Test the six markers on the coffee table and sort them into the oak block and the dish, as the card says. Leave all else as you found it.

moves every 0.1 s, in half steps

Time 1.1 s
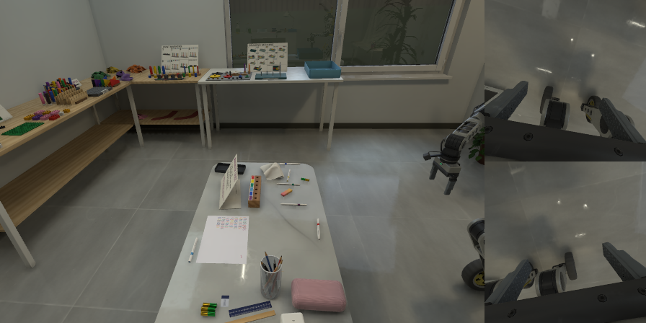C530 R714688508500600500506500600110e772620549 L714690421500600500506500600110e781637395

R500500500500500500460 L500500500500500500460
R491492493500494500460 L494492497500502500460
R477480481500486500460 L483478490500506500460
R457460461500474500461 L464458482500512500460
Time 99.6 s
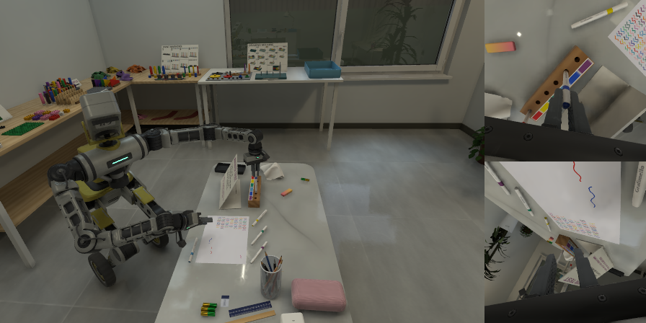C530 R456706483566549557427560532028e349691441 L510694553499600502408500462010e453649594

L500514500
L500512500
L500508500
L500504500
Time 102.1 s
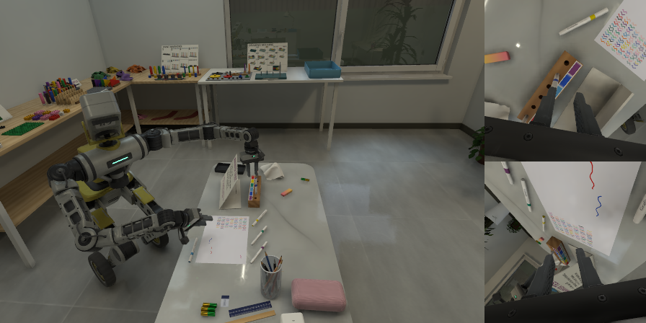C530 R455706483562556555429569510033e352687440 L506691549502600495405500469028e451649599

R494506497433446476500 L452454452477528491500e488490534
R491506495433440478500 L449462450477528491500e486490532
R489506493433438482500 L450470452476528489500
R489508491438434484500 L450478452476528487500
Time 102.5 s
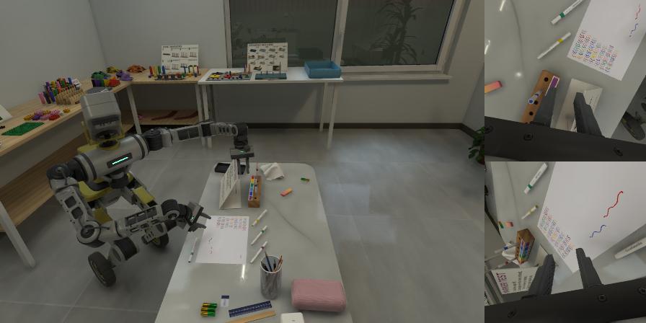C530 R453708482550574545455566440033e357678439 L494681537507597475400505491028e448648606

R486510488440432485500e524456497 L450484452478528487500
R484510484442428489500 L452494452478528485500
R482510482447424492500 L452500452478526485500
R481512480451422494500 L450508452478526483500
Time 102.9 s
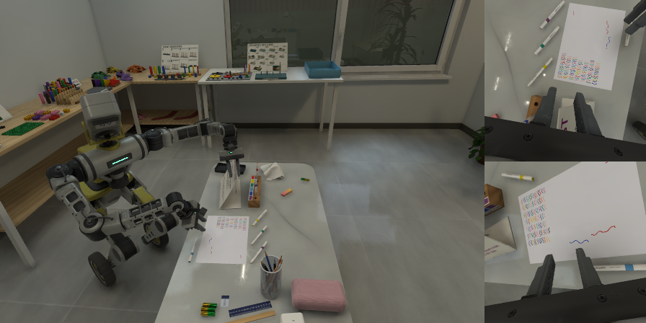C530 R450710479536588533504534406033e362670439 L483679527511590458402517510028e445649611

R479514476453420496500 L450516452477526481500
R477514475456418499500 L452524454479524480500
R476516471458416503500 L452532452479524478500
R476516469463414507500 L452540454479524476500
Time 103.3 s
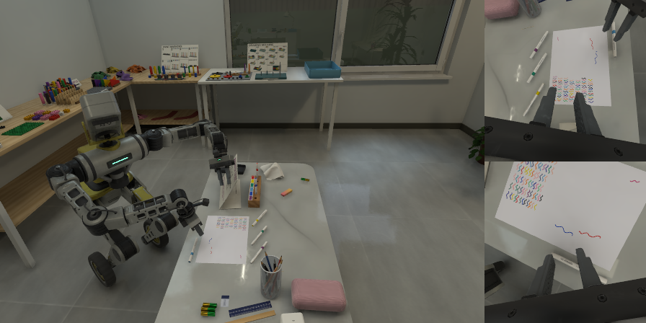C530 R446713474522595521554506416033e365664440 L474683517515581444408532523028e442651616

R474518469467414510500e511476509 L450546454479522476500
R474518465471416512500e511476507 L452552456481520476500
R474518465475420513500 L454554457483518478500
R478514472483438512500 L464544468486514482500
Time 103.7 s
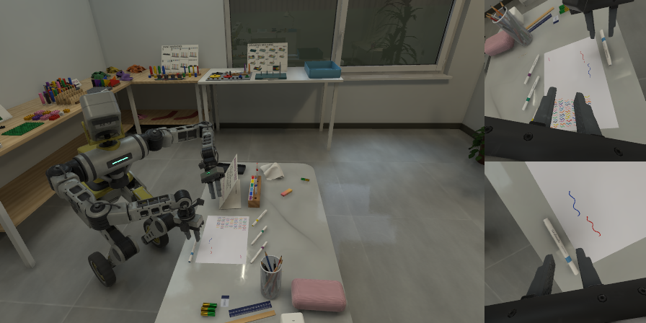C530 R440717467506600506593496465033e368660442 L463693507518569430420552531028e441654617

R486508482489460509500 L475528479490510487500
R495504491495480505500 L487514490495506495500
hold
R500500500
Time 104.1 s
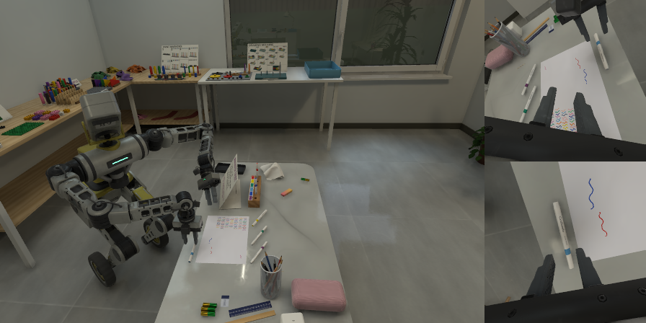C530 R437718463500600500600500490033e368660443 L458699503519563425427560532028e442656616

R500500502500500500500
R500500500
hold
R500506500
R500516500
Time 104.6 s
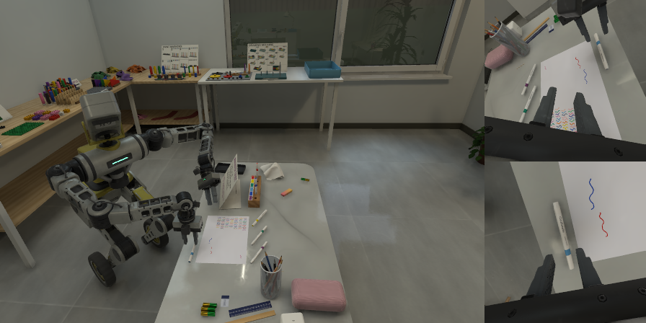C530 R437719463500600500600500490033e368660443 L459699503519563425427560532028e442656616

R500530500
R502542500
R502548500
R502544498
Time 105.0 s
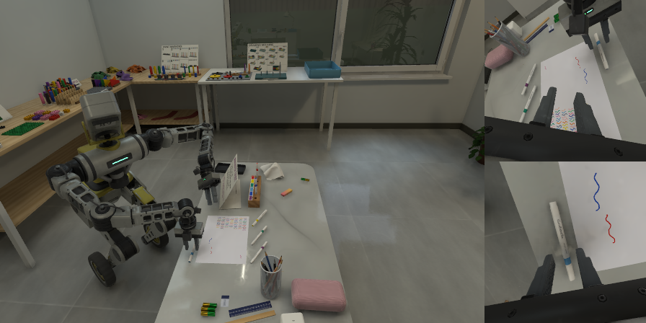C530 R438728463500600500600501491033e369664444 L459699503519563425427560532028e442656616

R500532498
R500518500
R500508500
R500504500
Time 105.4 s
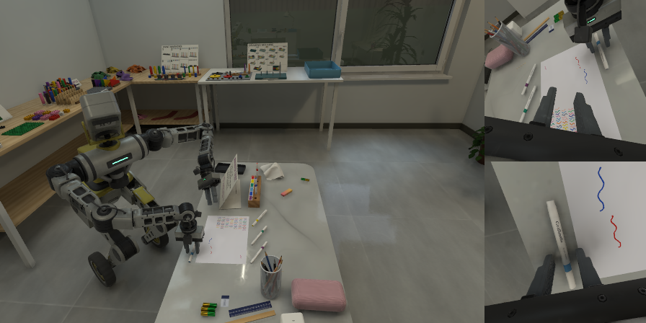C530 R438732463500600500600500490033e369667446 L459699503519563425427560532028e442656616

R500502500500500500467
hold
hold
hold
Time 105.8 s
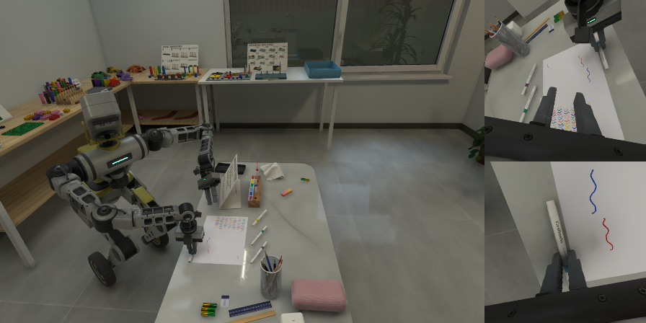C530 R438732463500600500600500490010e369667446 L459699503519563425427560532028e442656616

R500492500
R500480500
R502466502502510498500
R507458507505524493500
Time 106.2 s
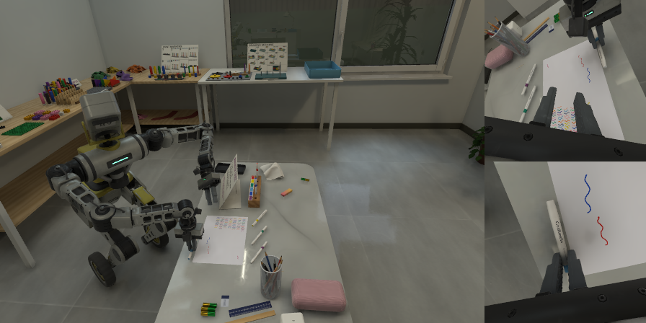C530 R438728463500600500599500488010e368665445 L459699503519563425427560532028e442656616

R512462513513544490500e492486483
R518474518519564490500
R521486522525576489500
R523492525529582488500
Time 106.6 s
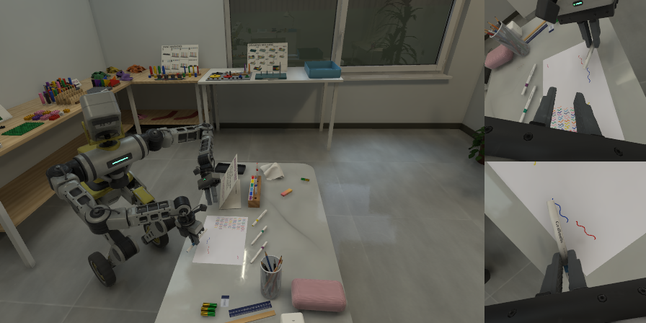C530 R442722467513598513580497439010e366665441 L459699503518563425427560532028e442656616

R525490525533584490500
R523490523535582494500
R523490523540580497500e483520490
R523490525542580501500
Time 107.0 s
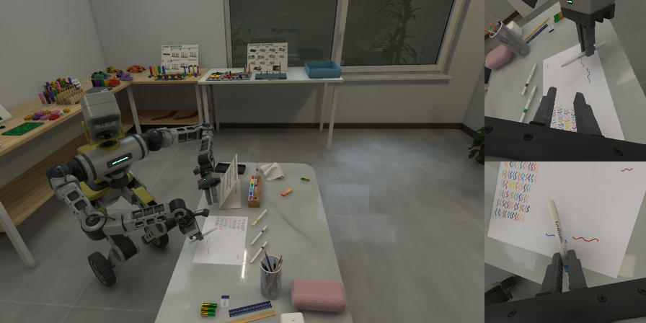C530 R447719473529592527530518406010e362670439 L459699503519563425427560532028e442656616

R523490525547578504500
R523488525549574506500 L500502500
R523488523551572508500
R523488523554570511500
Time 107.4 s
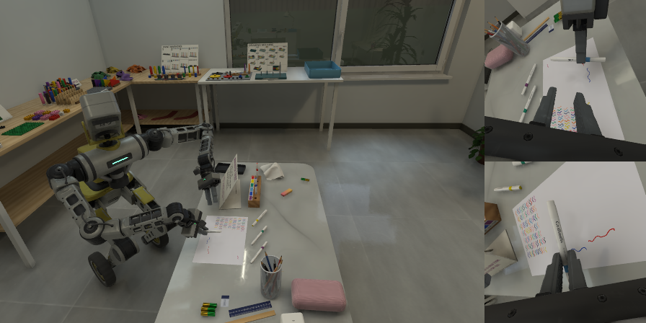C530 R452717478543581539476552418010e359676439 L459699503519563425427560532028e442656616

R523488523558568513500
R523488525560566515500e489528507
R523488523563562518500
R521486524565558520500
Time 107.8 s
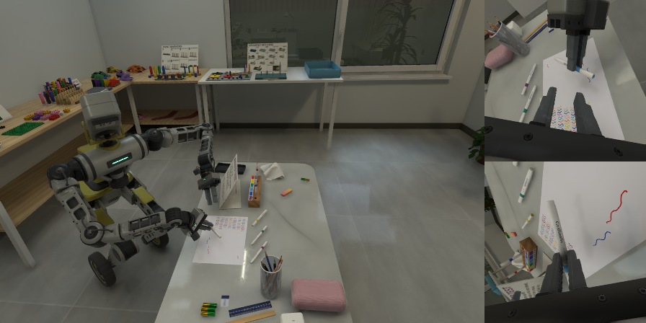C530 R457715483554569549442572462010e357683442 L459699503519563425427560532028e442656616

R521486524565554522500
R521486522565548522500
R518490518557538519500
R514492512542528515500
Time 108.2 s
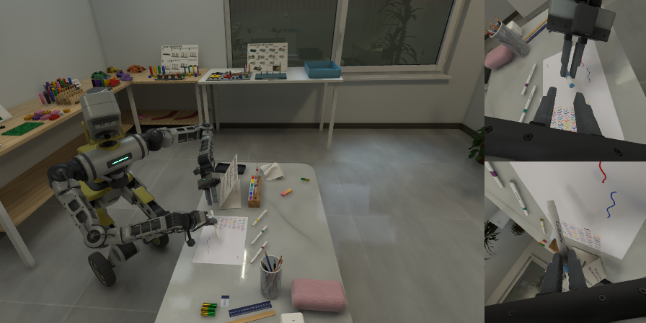C530 R462712488564552557427564524010e355690446 L459699503519563425427560532028e442656616

R507494507525516509500
R502498504
hold
hold
hold
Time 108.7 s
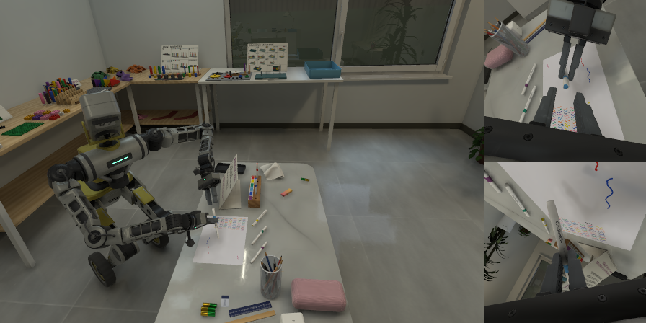C530 R462711488565549558426560532010e355691448 L459699503519563425427560532028e442656616

L501504496
L503510490
L505518479
L508524471
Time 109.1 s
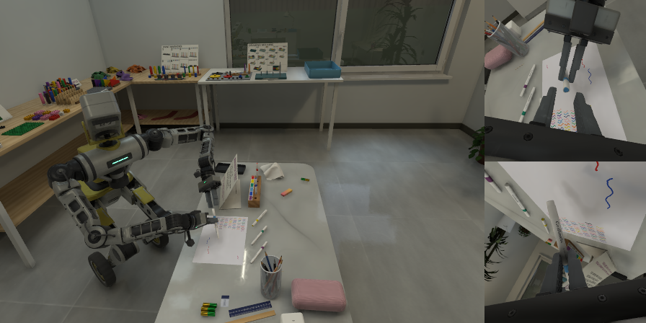C530 R462711488565549558426560532010e355691447 L459702500518563425427560532028e443658614

L508526469
L506526471
L505520477
L504512485
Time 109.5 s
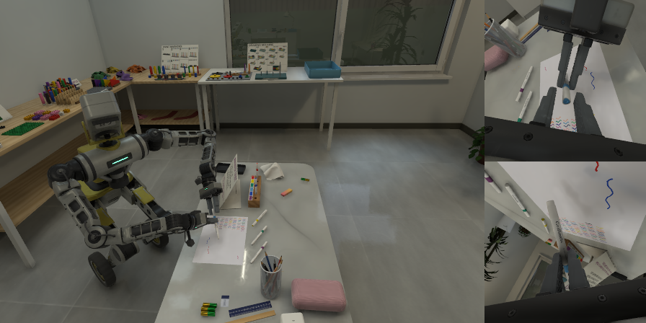C530 R462711488565549558426560532010e355691447 L461706494518563425427560532028e446663607

L503508490
L501506494500500500472
L501504496
hold
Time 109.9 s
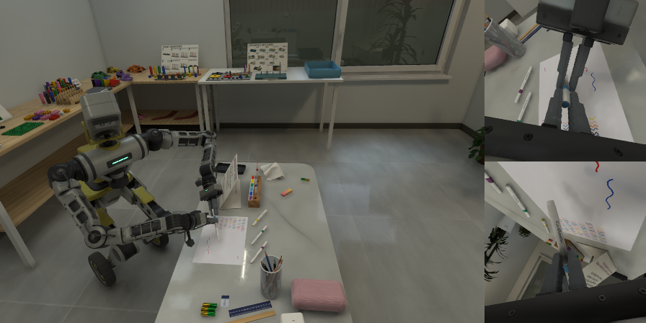C530 R462711488565549558427560532010e355691447 L461708493518563425427560532010e446664606

hold
L500500500
R500502500 L500496504
R501506494 L499492508
R502514484 L496486515
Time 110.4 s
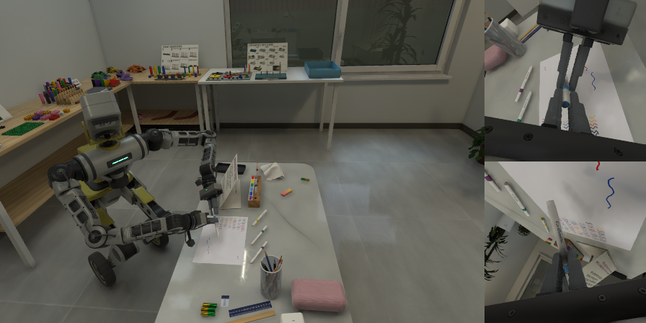C530 R462711489565549558426560531010e355691448 L461707494519563425427560532011e446663606

R505522473498500498500 L495482521500498500500
R506516481491494491500 L496488519499494504500
R504512487478488483500 L498500516499490510500
R503506496458478469500 L499514512498484518500
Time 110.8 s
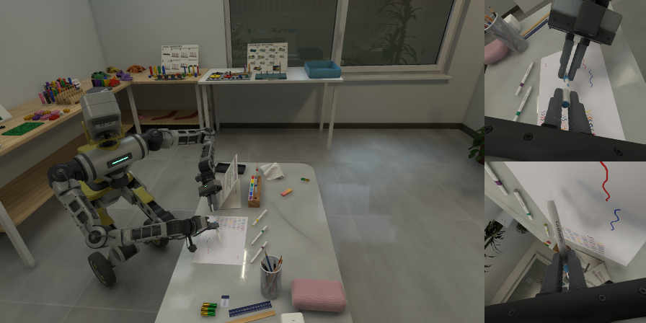C530 R463715484566550556431570519010e355691448 L460705498520564426422556527011e444661610

R504504501440466455500e499494490 L505528507495474527500
R503502506431458448500 L506536503494470531500e500512496
R503502508427456449500 L504538503494468533500e501510492
R501502510425456449500 L504538503496468531500
